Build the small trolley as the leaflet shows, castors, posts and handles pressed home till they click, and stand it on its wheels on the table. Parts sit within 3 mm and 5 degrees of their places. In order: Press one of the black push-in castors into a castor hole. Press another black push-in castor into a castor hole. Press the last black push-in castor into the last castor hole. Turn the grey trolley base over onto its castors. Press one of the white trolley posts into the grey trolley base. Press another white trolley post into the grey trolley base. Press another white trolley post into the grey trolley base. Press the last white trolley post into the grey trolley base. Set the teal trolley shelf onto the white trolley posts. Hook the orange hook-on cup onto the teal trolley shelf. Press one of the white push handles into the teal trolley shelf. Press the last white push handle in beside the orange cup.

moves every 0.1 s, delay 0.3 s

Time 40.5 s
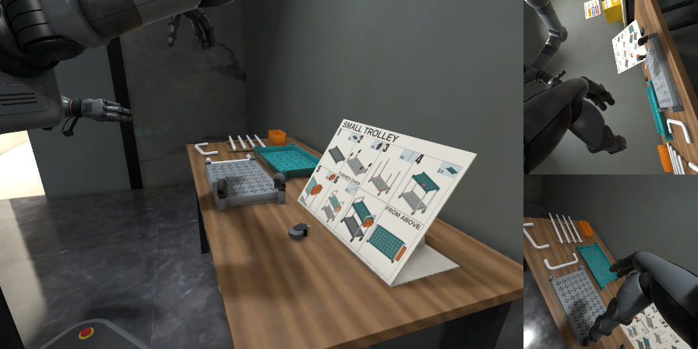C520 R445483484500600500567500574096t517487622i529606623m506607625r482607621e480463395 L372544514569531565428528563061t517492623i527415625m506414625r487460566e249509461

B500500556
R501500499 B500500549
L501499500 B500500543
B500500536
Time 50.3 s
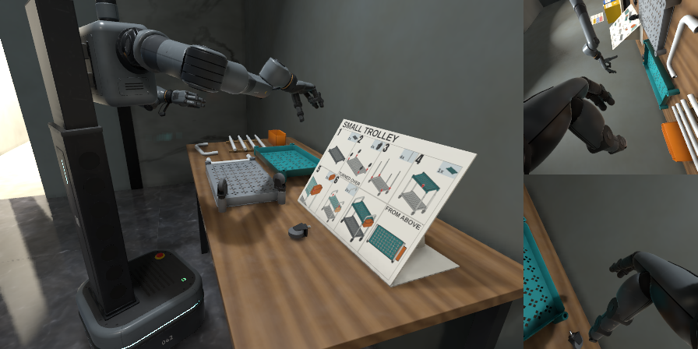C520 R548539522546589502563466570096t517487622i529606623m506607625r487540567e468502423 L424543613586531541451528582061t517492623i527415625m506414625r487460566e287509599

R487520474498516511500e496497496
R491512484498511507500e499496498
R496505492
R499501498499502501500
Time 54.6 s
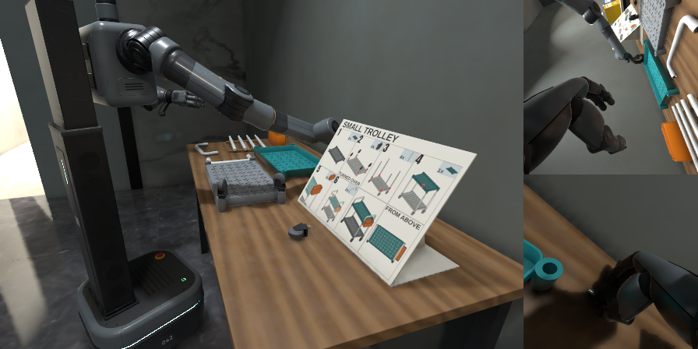C520 R585600503502599490597500523040t517518623i526575624m506575624r487541567e482526466 L424543613586531541451528582061t517492623i527415625m506414625r487460566e287509599

Ri500495500m500501500
Ri500495500
Ri500495500
Ri500495500
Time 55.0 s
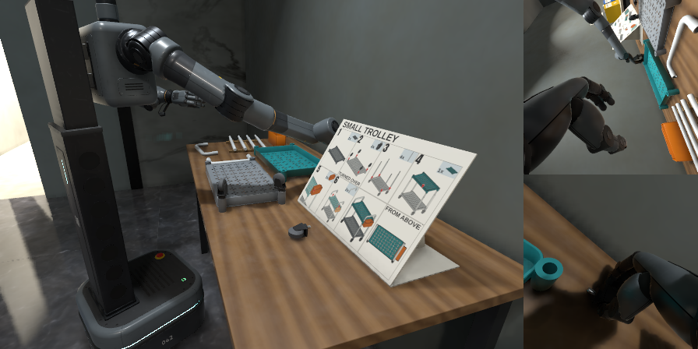C520 R585600503502599490597500523035t517520624i526570625m506572625r487541567e482526466 L424543613586531541451528582061t517492623i527415625m506414625r487460566e287509599

Ri500495500
Ri499494500
Rt500508499i500496499m500496499
Rt501523495i499491496m500490497r500500497
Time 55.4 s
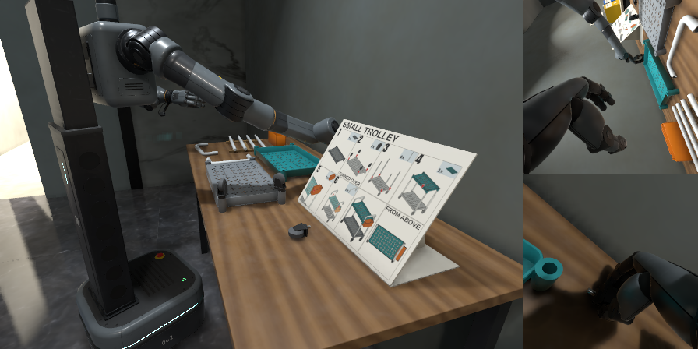C520 R585600503502599490597500523034t517518624i525565625m506573625r487541567e482526466 L424543613586531541451528582061t517492623i527415625m506414625r487460566e287509599

R499500500t503535489i499485493m500484494
R500493500t503528492i499487495m500487495r500500497
R500485500t503525493i499488496m500486495r500500497
R500476500r500500497
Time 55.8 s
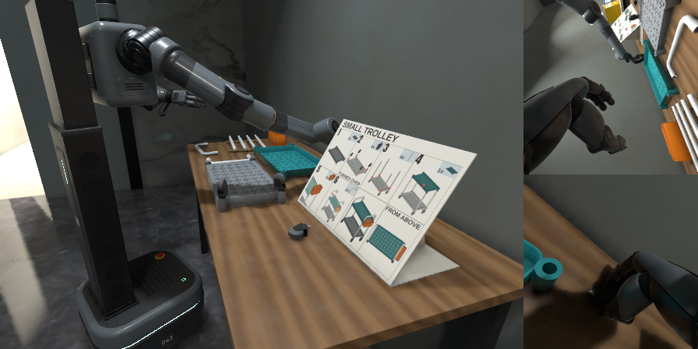C520 R585600503502599490597500523029t517521623i525562625m506571624r487541566e482526466 L424544613586531541451528582061t517492623i527415625m506414625r487460566e287509599

R500471500m500486496r500500497
R501468500t503527492r500500497e504484485
R500470501t503525493e503485486
R500481500r500501497
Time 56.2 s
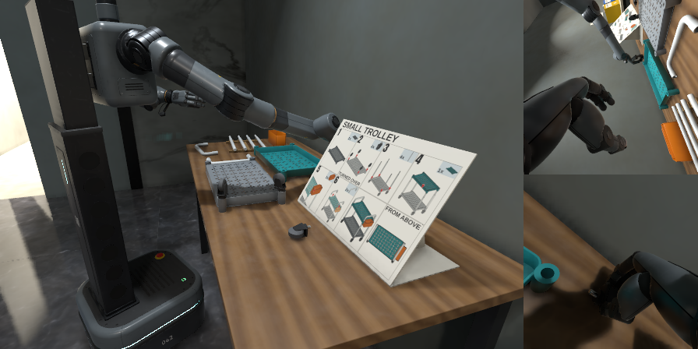C520 R585594503502599490597500523026t517523623i525560624m506571624r487541562e482525462 L424544613586531541451528582061t517492623i527415625m506414625r487460566e287509599

hold
hold
Rr500501499
R497499502500499499500
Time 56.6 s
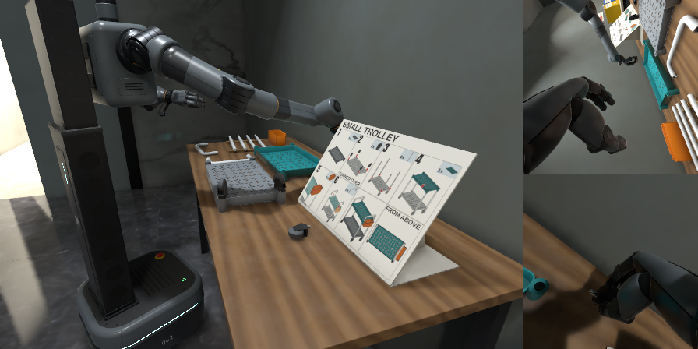C520 R585583503502599490597500523026t517523623i525560624m506571624r487541558e483520456 L424543613586531541451528582061t517492623i527415625m506414625r487460566e287509599

R482493512497496495500
R465487523495494491500
R456484529494493489500t503527492m500485495
R455484529494492489500t504531490i499487495m500484494
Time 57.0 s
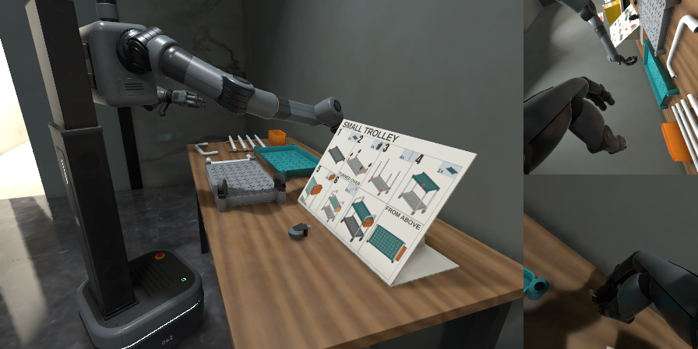C520 R585583503503599490597500524026t517523623i525560624m506571624r486542557e483520456 L424544613586531541451528582061t517492623i527415625m506414625r487460566e287509599

R456486529494492490500t504534488i499485495m500482493
R456486529494492490500t504535487i499484494m500481493
R457486529494492489500e496502495
R456485529494492489500
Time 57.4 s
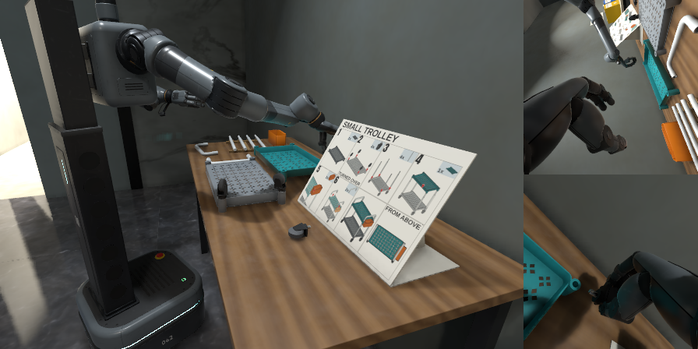C520 R568576514519597483593487534026t517523623i525560624m506571624r486542557e478520445 L424543613586531541451528582061t517492623i527415625m506414625r487460566e287509599

R456485529493492489500
R457486529493492490500
R458485529494493490500
R456486529494492489500e501509513
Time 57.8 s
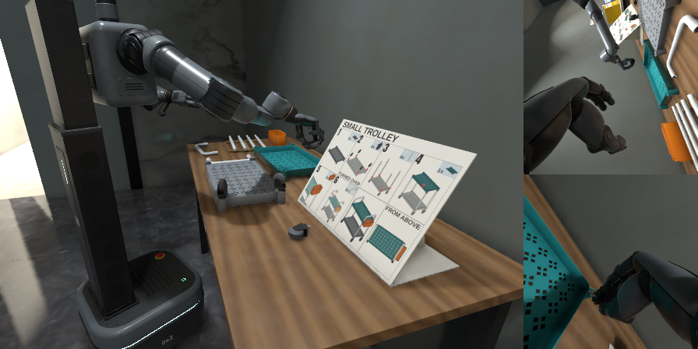C520 R550570526537590477585476546025t517524623i525560624m506571624r486542557e475522442 L424543613586531541451528582061t517492623i527415625m506414625r487460566e287509599

R456486528494492489500e502508516
R456486527493492489500e501511519
R455488526493492488500e500513520
R455491522493491488500e499512519
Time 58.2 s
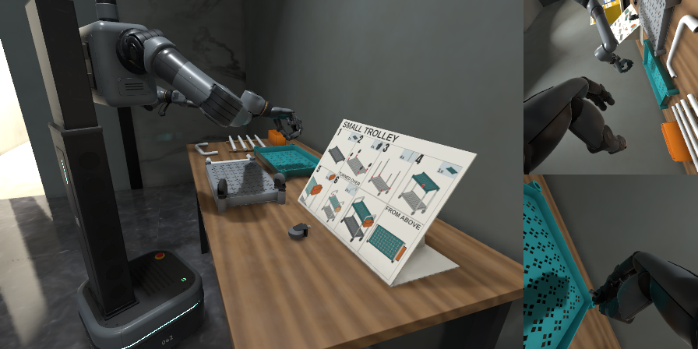C520 R532563539554580475575468558025t517524623i525560624m506571624r486542557e475526446 L424543613586531541451528582061t517492623i527415625m506414625r487460566e287509599

R454494518492491487500e498511517
R455498513492491487500e497510514
R455502508493490487500e496509510
R458505503493490487500e496508507
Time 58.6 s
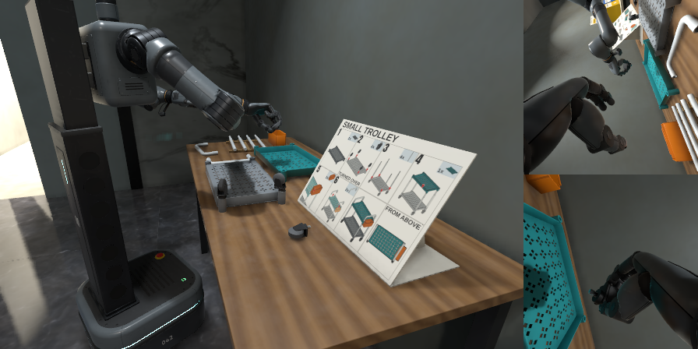C520 R512557549571566475560462571025t517524623i525560624m506571624r486542557e475531454 L424544613586531541451528582061t517492623i527415625m506414625r487460566e287509599

R460509498492491487500e495507504
R461511494492491487500
R462514490492491487500
R463516487492491487500
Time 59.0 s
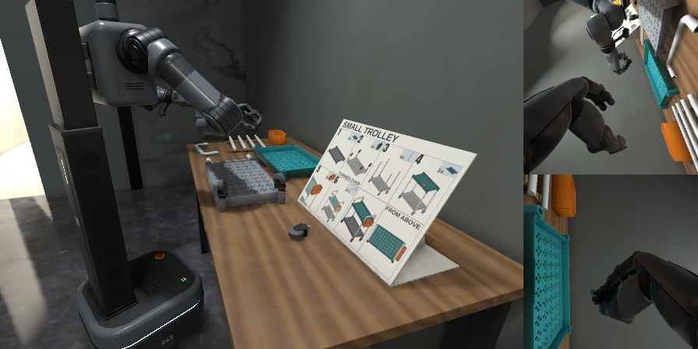C520 R493557553586547480541460582025t517524623i525560624m506571624r486542557e474535459 L424544613586531541451528582061t517492623i527415625m506414625r487460566e287509599

R464517486492490487500
R464518486492490486500e495505499
R465518486492491486500
R465518486492491487500e488510495
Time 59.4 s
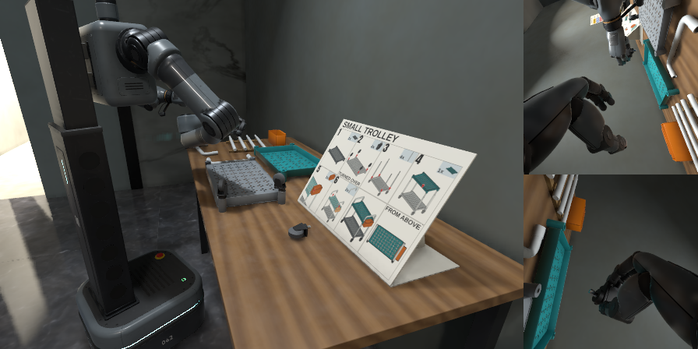C520 R479561551595529487524463590025t517524623i525560624m506571624r486542557e470538459 L424544613586531541451528582061t517492623i527415625m506414625r487460566e287509599

R465517486492491487500e484511490
R465517485492491487500
R464517485492490487500
R467517487493491487500
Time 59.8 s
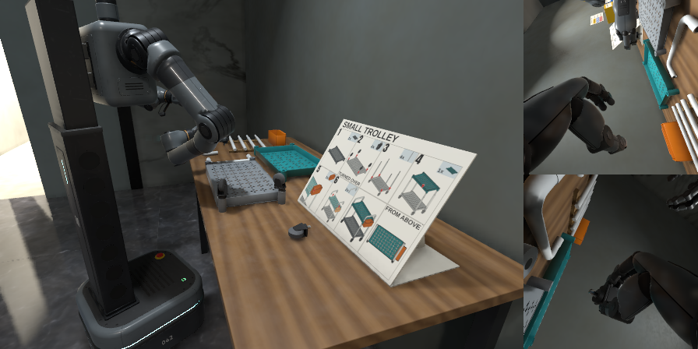C520 R461569545600505501501473596025t517524623i525560624m506571624r486542557e467541458 L424544613586531541451528582061t517492623i527415625m506414625r487460566e287509599

R478520491495494491500
R488521495497497495500
R495514498t504532489i499486495m500482493
Rt504533488m500481492
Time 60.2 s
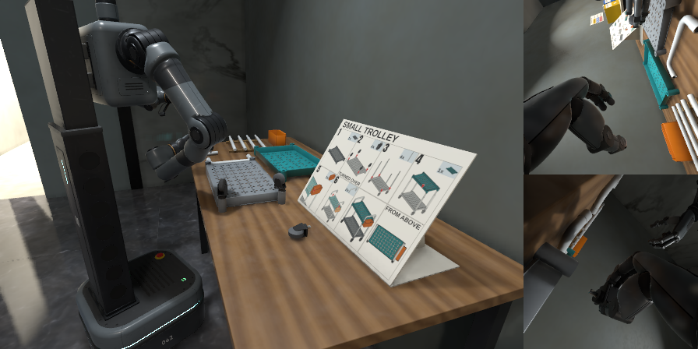C520 R446575539598486515483486597025t517524623i525560624m506571624r486542557e462545456 L424543613586531541451528582061t517492623i527415625m506414625r487460566e287509599

Rt504532489m500482493
Rt503524492i499490496m500485494r500501499
R501501501t502524493
R502504508499500501500
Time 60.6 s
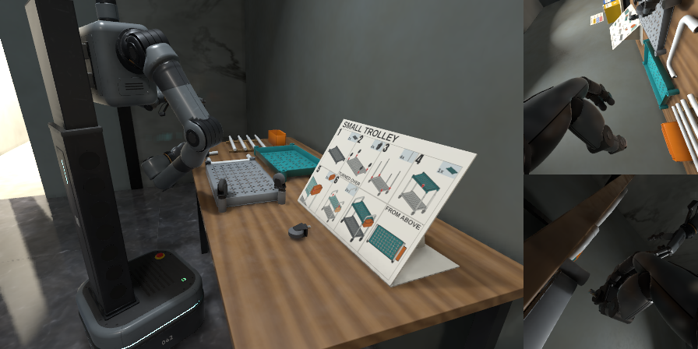C520 R443581538597482518480489597025t517524623i525560624m506571624r486542557e459547456 L424543613586531541451528582061t517492623i527415625m506414625r487460566e287509599

R502508513498500502500i499490497m500486495
R502507510
R501505504
R500504500r500500501
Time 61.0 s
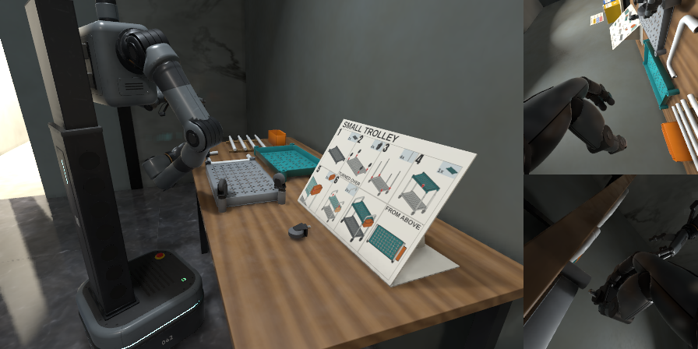C520 R443582540597483518480490597026t517523623i525560624m506570624r486543556e459547457 L424543613586531541451528582061t517492623i527415625m506414625r487460566e287509599

R500504499
R500505500
R500506500t504528491i499489496m500484494
Rt506531489i499487495m500481493
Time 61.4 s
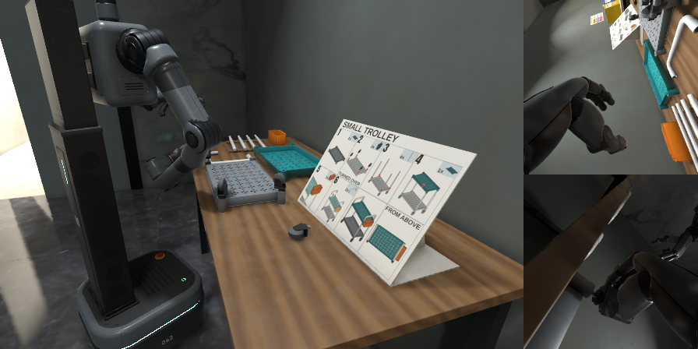C520 R443585542597484518480490597026t517523623i525560624m506571624r486543556e458548459 L424543613586531541451528582061t517492623i527415625m506414625r487460566e287509599

Rt507534487i499485494m500479492
hold
Rt508535487i499483494m500476491
hold
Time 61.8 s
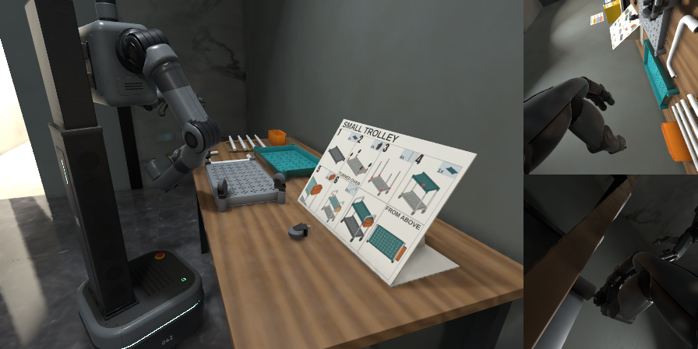C520 R443585542597484518480490597025t514525623i525560624m506572624r486543557e457549459 L424543613586531541451528582061t517492623i527415625m506414625r487460566e287509599

R501500498
R501497498
R501494499
R500493499t506533488i499485494m500479492
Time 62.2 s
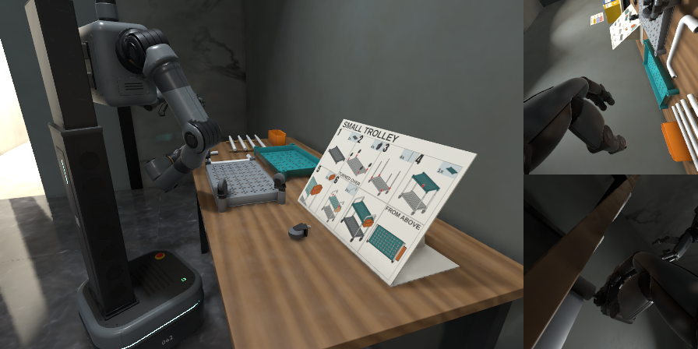C520 R443585542597484518480490597024t514525623i525559625m506572624r486543557e457549459 L424543613586531541451528582061t517492623i527415625m506414625r487460566e287509599

R500495500t504527492i499489496m500483494r500500499e504497502
R500498500t504526492
Rt503526492
hold
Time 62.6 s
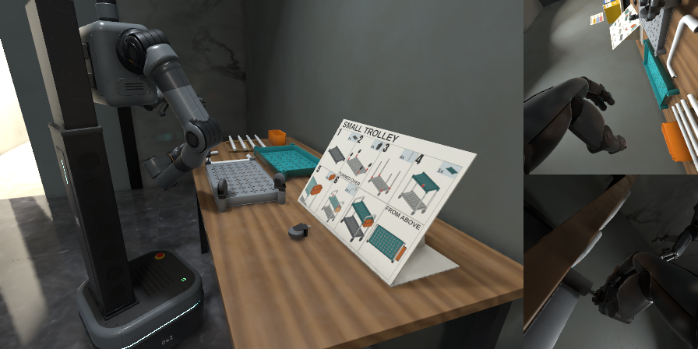C520 R443583541597484518480490597025t518524623i525559625m506570624r486543557e458548458 L424543613586531541451528582061t517492623i527415625m506414625r487460566e287509599

hold
R499501500499500503500
R498502500498500505500
R499503499498500504500
R500504499
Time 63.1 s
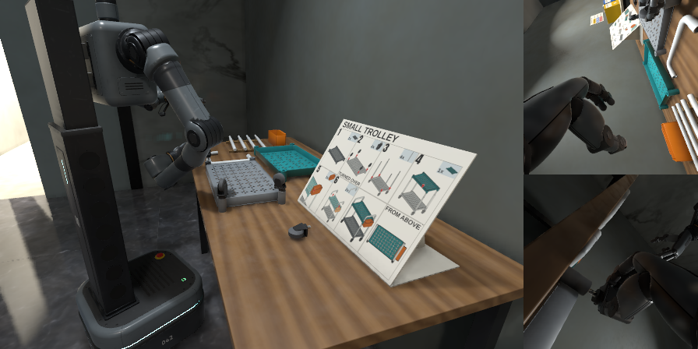C520 R444583542597484518480490597025t519523623i525559625m506570624r486543556e459548459 L424543613586531541451528582061t517492623i527415625m506414625r487460566e287509599

R500504500t501527492m500484494r500500501
R500504500
R500504500
R500504500
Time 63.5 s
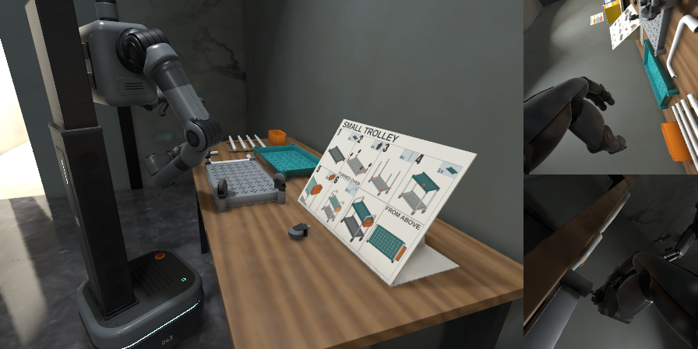C520 R443584541598490519480492598025t519523623i525559625m506570624r486543556e459547458 L424543613586531541451528582061t517492623i527415625m506414625r487460566e287509599

R500502500
hold
hold
R500503500
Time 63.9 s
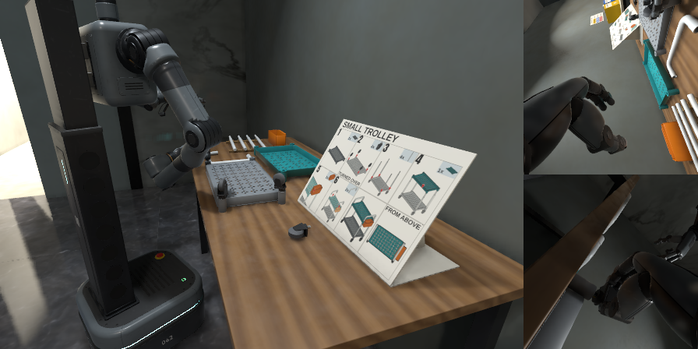C520 R443586542598490519480492598025t517523623i525559625m506570624r486543557e458548458 L424544613586531541451528582061t517492623i527415625m506414625r487460566e287509599

R500507500
R500507500
R500506500
R500507499t504530490i499487495m500482493
R500509499t506534488i499486494m500479492
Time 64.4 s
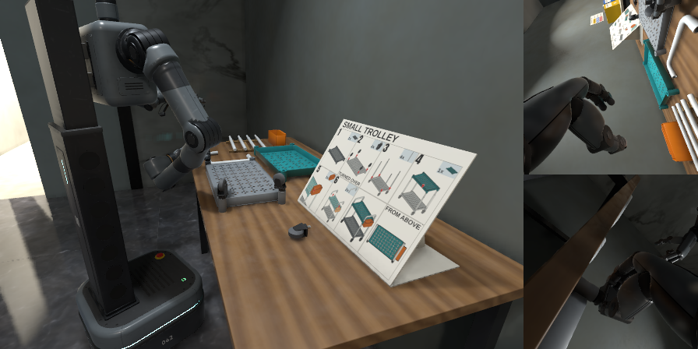C520 R443588542598489519480492598025t517523623i525559625m506570624r486543557e457548459 L424543613586531541451528582061t517492623i527415625m506414625r487460566e287509599

R500510498t507537486i499484493m500477491
R500511498t506537486i499482492m500480492
hold
hold
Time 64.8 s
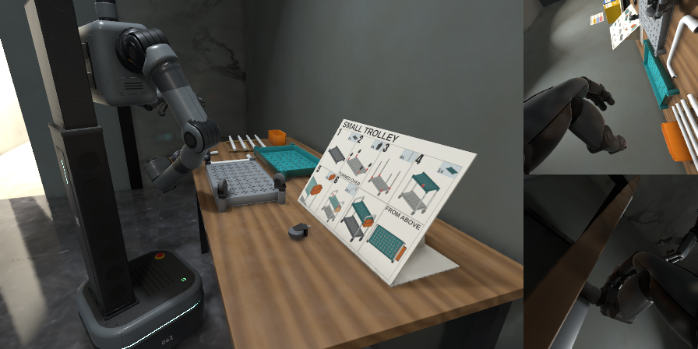C520 R443589542598489519480491598025t514524623i525559624m506571624r486543557e457549459 L424543613586531541451528582061t517492623i527415625m506414625r487460566e287509599

hold
hold
R499507499
R499509499
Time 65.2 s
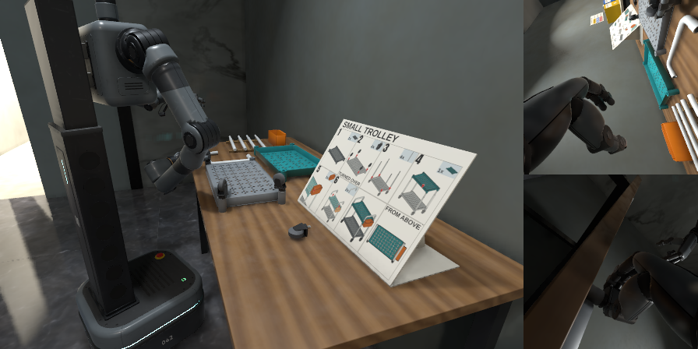C520 R443590542598489519480491598024t509525622i525560625m506570625r486543557e456549459 L424544613586531541451528582061t517492623i527415625m506414625r487460566e287509599

R499510499
R498511499
hold
hold
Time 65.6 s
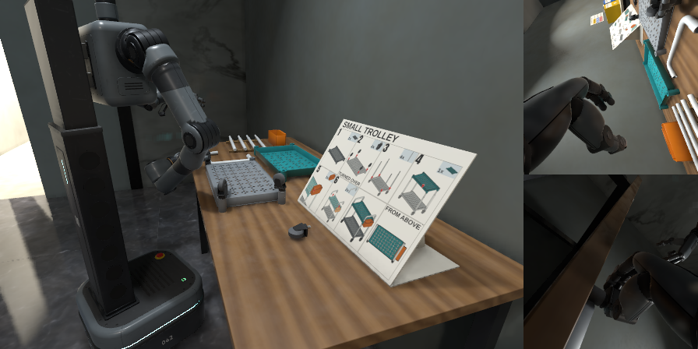C520 R444591542598489519480491598023t507525622i525560625m506569624r486543557e456549459 L424543613586531541451528582061t517492623i527415625m506414625r487460566e287509599

Rt517533488i499486494m500481492
hold
hold
R499502500
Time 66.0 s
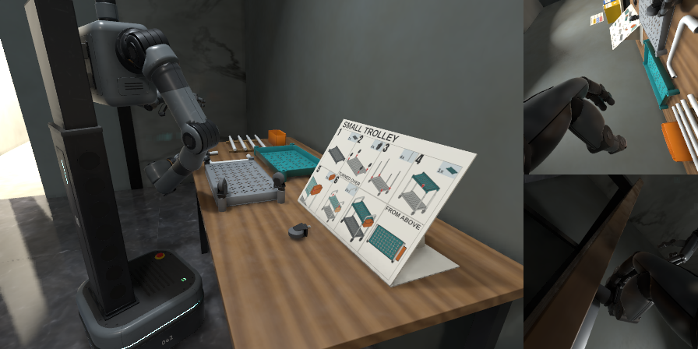C520 R443592542598490519481492598014t503530620i524553622m506567624r486543557e456550459 L424543613586531541451528582061t517492623i527415625m506414625r487460566e287509599

R499498500
R499495500
R500493500
R500495500
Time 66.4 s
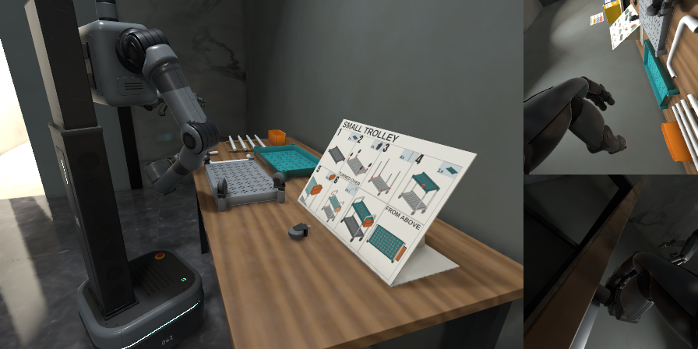C520 R443592542598490519480493598014t503529621i524552623m506566624r486543557e456549459 L424543613586531541451528582061t517492623i527415625m506414625r487460566e287509599

R500498500502500499500
R500499500503500499500
hold
hold
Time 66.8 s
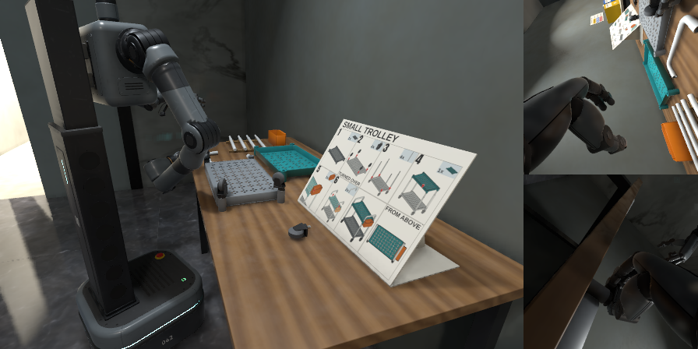C520 R443590541598491519480493598014t504529621i524552623m506566624r486543557e457549458 L424543613586531541451528582061t517492623i527415625m506414625r487460566e287509599

R500503500
R500505500501500499500t512526492i499489496m500485495
R500504500t504509499i500496499m500495499
R500502500501500500500t500499500i500501500m500500499
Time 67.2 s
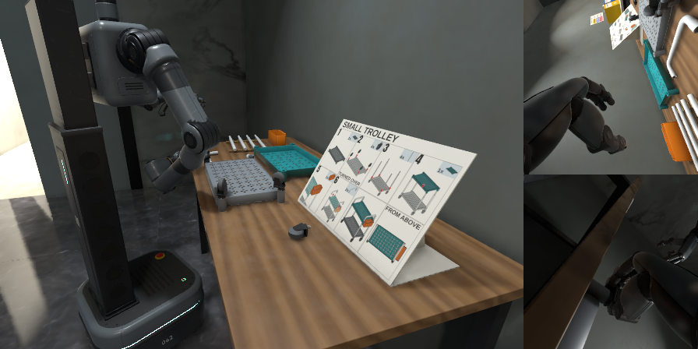C520 R443590541598490519480492598014t504529621i524552623m506566624r486543557e456549458 L424543613586531541451528582061t517492623i527415625m506414625r487460566e287509599

Rt501499500m500501499
Rt501499500i500502500m500502500
Rt501498500i500503500m500502500
Rt504495501i501509501m500505500r500499501
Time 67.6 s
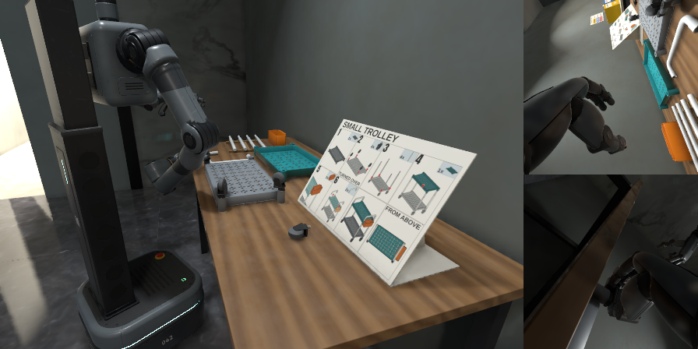C520 R443591542598490519480492598017t502527621i524553623m506567625r486543557e456549459 L424543613586531541451528582061t517492623i527415625m506414625r487460566e287509599

Rt510488502i502520501m500512500r500498505
Rt512484502i503529501m500517499r500497506
Rt510490502i503528500m500515499r500498507
Rt505497501i502520499m500510499r500499505
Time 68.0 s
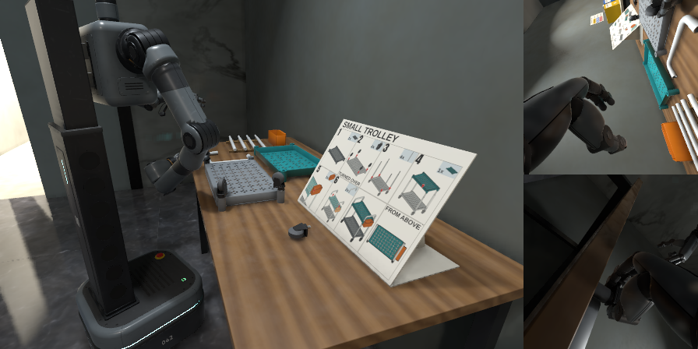C520 R443591542598490519480491598026t505523621i525559623m506572625r486543557e456549459 L424543613586531541451528582061t517492623i527415625m506414625r487460566e287509599

Rt502502500i500503500m500499500
R500499499i499493501m500493501r500500502
R499496499500497500500i499491501m500491501
R498493499500493500500t501503500i500496500m500499500
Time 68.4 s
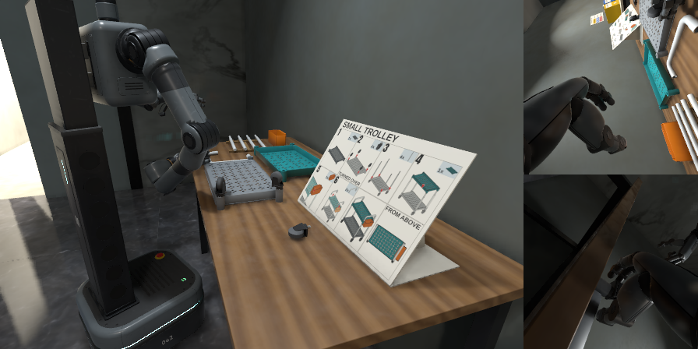C520 R443591542598490519480491598062t516512624i528590623m506589624r487540565e456549459 L424543613586531541451528582061t517492623i527415625m506414625r487460566e287509599

R498491499500492500500t501504500i500495500
R498490499500493500500i499495500m500502500
R499494500500495500500t500503500i500495500
Rt500503500i500495500
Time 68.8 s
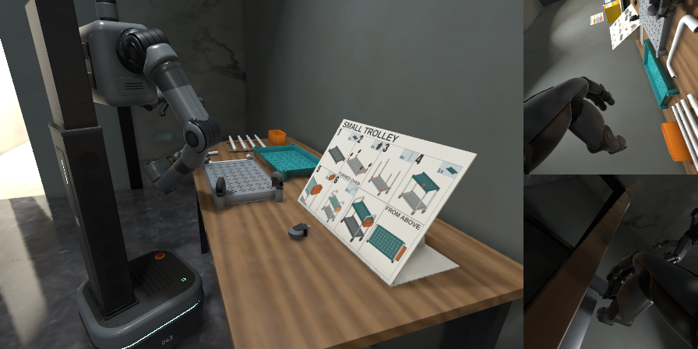C520 R443589542596490525474491596051t517515623i527582624m506583625r487540567e458548458 L424543613586531541451528582061t517492623i527415625m506414625r487460566e287509599

Rt500503500i500496500
Rt500503500i500496500
Rt500503500i500501500
hold
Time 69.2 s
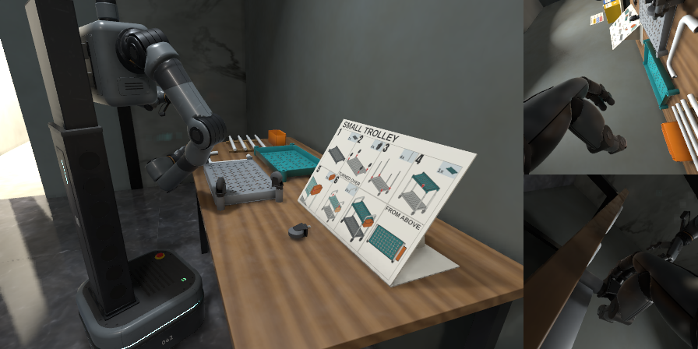C520 R442587542595490531468492594045t517519623i526575624m506584625r487540567e461545457 L424543613586531541451528582061t517492623i527415625m506414625r487460566e287509599

Rt500503500
hold
Rt500502500
Rt500502500
Rt500502500
Rt500502500
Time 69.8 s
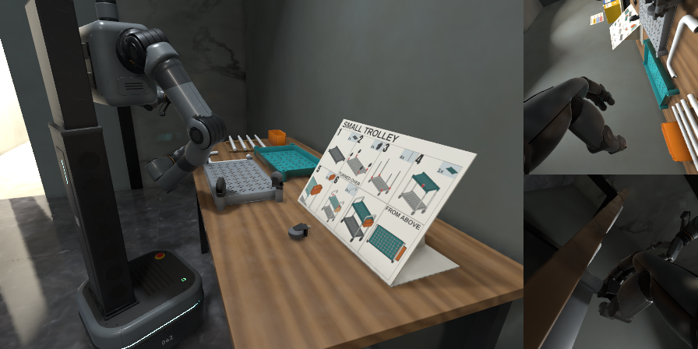C520 R442587542595490531468491595040t517524623i526576624m506584625r487540567e461545457 L424543613586531541451528582061t517492623i527415625m506414625r487460566e287509599

Rt500502500
Rt500502500
hold
Rt499502500
hold
Rt500502500
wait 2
Rt500501500
hold
Rt500501500
Rt500497500
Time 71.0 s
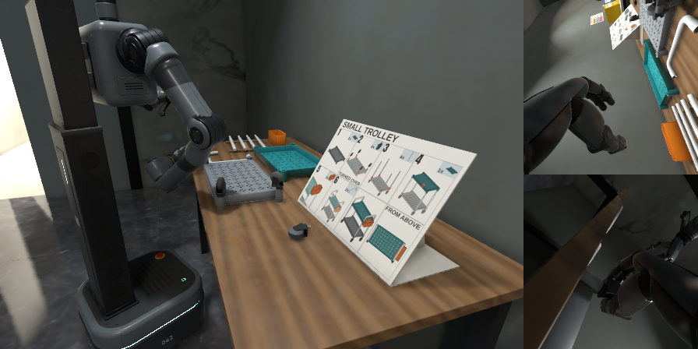C520 R442587542595490531468491594034t517530623i526576624m506584625r487540567e461545457 L424543613586531541451528582061t517492623i527415625m506414625r487460566e287509599

Rt500505498i500496499m500495499r500500499
Rt500499500i500498500m500498500r500500501
Rt500500501i500496501m500495500r500500501
Ri500502501m500501500
Rt500501500m500501500
R500503500t500503500r500500499e501501504
R500505500t500503500
R500505500t500500499i500497500m500499500
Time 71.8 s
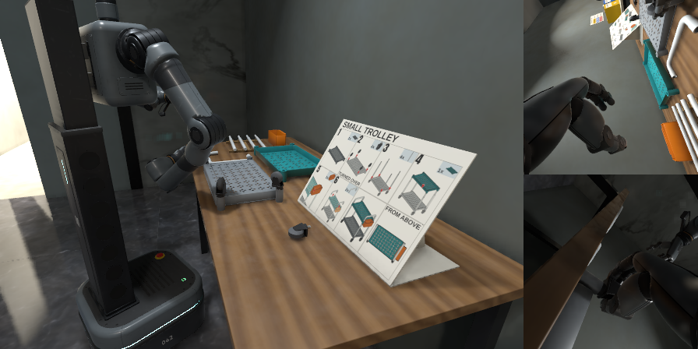C520 R442587542595490531468491594032t517529624i526573625m506581625r487540567e461545457 L424544613586531541451528582061t517492623i527415625m506414625r487460566e287509599

R500505500t502512496i499491499m500493499r500500498
R500505500t503520493i499488498m500489498r500500497
R499505500500500500500t504523492i499489497m500488497r500500497
Rt506525490i499488497m500488497r500500497
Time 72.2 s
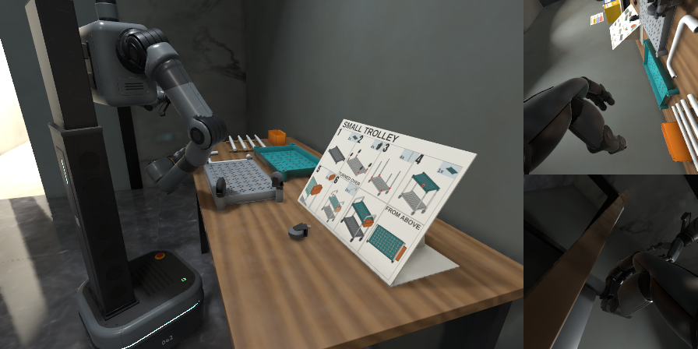C520 R442589542595490531468492594033t516530624i526575625m506583625r487540566e461546458 L424543613586531541451528582061t517492623i527415625m506414625r487460566e287509599

Rt508528489i499487497m500487497r500500497
Rt510531486i499485496m500486496r500500497
Rt511532486i499484496m500485496r500500497
R499501500
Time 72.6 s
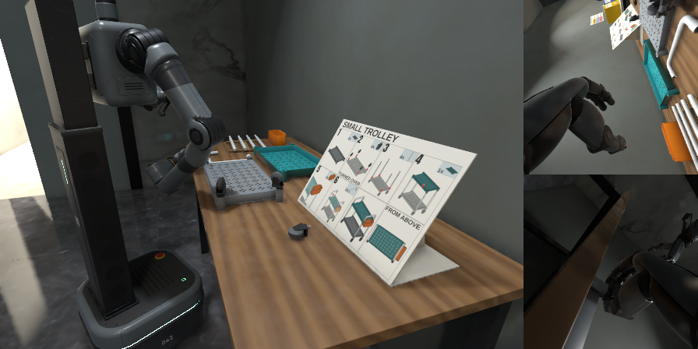C520 R442590542595489530469491595027t512532622i526571624m506579624r487540563e461546458 L424543613586531541451528582061t517492623i527415625m506414625r487460566e287509599

R500499500i499484495m500484496r500501498
R500496500
R500495500
R501495501t510528487i499483495m500483495r500501498
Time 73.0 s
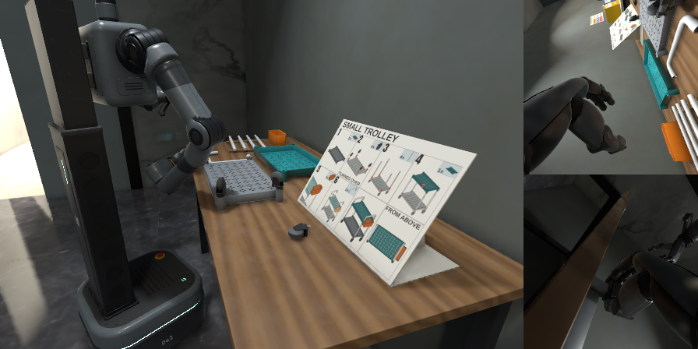C520 R442590542595489530469492595026t512533622i526571625m506579624r487540559e461546458 L424543613586531541451528582061t517492623i527415625m506414625r487460566e287509599

hold
R500498500
hold
hold
